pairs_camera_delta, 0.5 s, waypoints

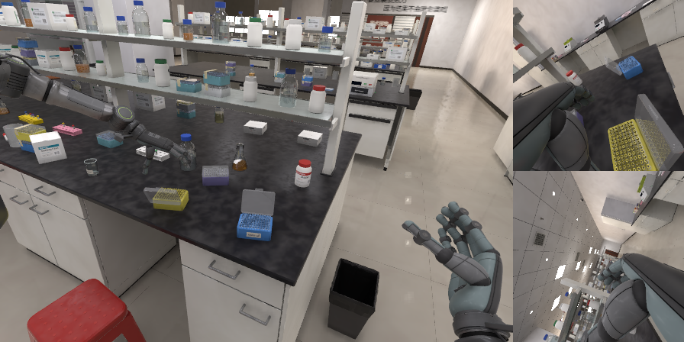R 327 89 511, -42 -73 54, 88 -19 43, 108, tips 18 -8 148, 25 119 149, 5 119 149, -15 119 145, -33 119 125. L -349 -2 1081, 11 89 44, -99 14 -2, 114, tips 17 27 137, 25 -139 139, 4 -140 139, -15 -140 135, -34 -137 112. Camera 669, 4 -88 -47

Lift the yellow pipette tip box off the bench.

R: position x=+0 y=+0 z=+0 rotation rx=+0.1 ry=+0.0 rz=+0.0 grip=+1 thumb thumb_x=+0 thumb_y=+1 thumb_z=+0 index index_x=+0 index_y=+0 index_z=+0 middle middle_x=+0 middle_y=+0 middle_z=+0 ring ring_x=+0 ring_y=+0 ring_z=+0 little little_x=+0 little_y=-1 little_z=+1 | L: position x=-3 y=+83 z=+22 rotation rx=+2.3 ry=+7.6 rz=+5.4 thumb thumb_x=+1 thumb_y=+0 thumb_z=+0 index index_x=+0 index_y=+0 index_z=+0 middle middle_x=+0 middle_y=+0 middle_z=+0 ring ring_x=+0 ring_y=+0 ring_z=+0 little little_x=+0 little_y=+0 little_z=+0
